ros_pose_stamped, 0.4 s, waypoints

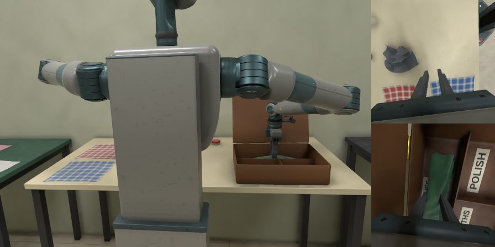R 591 -404 29, 10 0 -100, -100 0 -10, 41. L 564 309 153, 0 0 -100, -100 -1 0, 30. Base. Camera -786 -164 535, 96 14 -23, 13 -99 -4
right_pose: {position: {x: 0.5906, y: -0.4036, z: 0.0290}, orientation: {x: -0.708, y: 0.705, z: -0.035, w: 0.034}}
right_gripper: {position: 0.0411}
left_pose: {position: {x: 0.5639, y: 0.3087, z: 0.1528}, orientation: {x: -0.710, y: 0.704, z: -0.002, w: 0.002}}
left_gripper: {position: 0.0296}
base: {forward: 0.0000, left: 0.0000, turn_left: 0.000}

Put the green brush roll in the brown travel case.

right_pose: {position: {x: 0.5923, y: -0.4028, z: 0.0241}, orientation: {x: -0.708, y: 0.705, z: -0.037, w: 0.035}}
right_gripper: {position: 0.0384}
left_pose: {position: {x: 0.5638, y: 0.3085, z: 0.1524}, orientation: {x: -0.710, y: 0.704, z: -0.002, w: -0.001}}
base: {forward: 0.0000, left: 0.0001, turn_left: 0.000}
